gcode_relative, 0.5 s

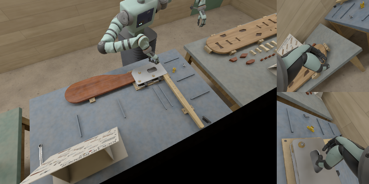R 508 -239 96, 0 -1 -100, 95 33 0, 8, tips 15 24 91, 14 55 92, 5 36 62. L 467 356 149, 0 0 -100, -98 20 0, 12, tips 13 -27 104, 18 -52 105, 3 -52 105. Base. Camera 1005 -766 845, -42 31 -85, 63 78 -3

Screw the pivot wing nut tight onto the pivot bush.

T1 G91 G1 X0.0 Y-0.3 Z-0.1 A0.0 B0.0 C0.0 S8.1
T2 G91 G1 X0.1 Y-0.3 Z0.0 A0.0 B0.0 C0.0 S13.0
M100 (base) 27.6 -132.3 0.2
